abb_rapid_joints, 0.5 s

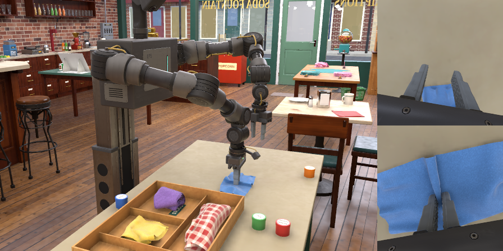R joints 80 -11 -124 67 -56 3 -13, 495 25 15, 0 1 -100, 9 -100 -1, 9. L joints 101 32 -125 104 -60 2 56, 505 260 152, 0 0 -100, 97 -25 0, 40. Torso joints 822. Base. Camera 1000 -1351 657, -45 85 -26, 88 47 0
T_ROB_R: MoveAbsJ [80.0,-10.8,-124.1,67.4,-56.1,2.6,-13.4], vmax, fine, tool0;
T_ROB_R: g_MoveTo 9.0;
T_ROB_L: MoveAbsJ [100.8,31.7,-124.7,104.5,-59.8,2.1,55.8], vmax, fine, tool0;
T_ROB_L: g_MoveTo 39.7;
Set_torso [822.2];
Set_base [0.0,0.0,0.0];

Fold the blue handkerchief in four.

T_ROB_R: MoveAbsJ [82.4,-10.4,-122.5,69.9,-58.2,3.1,-12.0], vmax, fine, tool0;
T_ROB_R: g_MoveTo 4.5;
T_ROB_L: MoveAbsJ [100.8,31.6,-124.7,104.4,-59.8,2.2,55.7], vmax, fine, tool0;
